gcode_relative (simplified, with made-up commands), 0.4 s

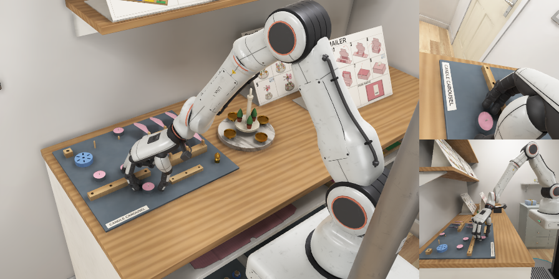R 612 196 31, 2 3 -100, 66 75 4, 52, tips 21 30 177, 34 103 178, 9 103 178, -14 58 94, -30 55 85. Base. Camera -215 617 898, 63 -49 -60, -59 -80 4

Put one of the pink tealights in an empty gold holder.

G91 G1 X0.0 Y0.0 Z0.0 A0.0 B0.0 C0.0 S35.4
M100 (thumb) 0.1 9.3 0.0
M100 (index) 0.1 -8.3 -0.7
M100 (middle) 0.0 -10.6 0.1
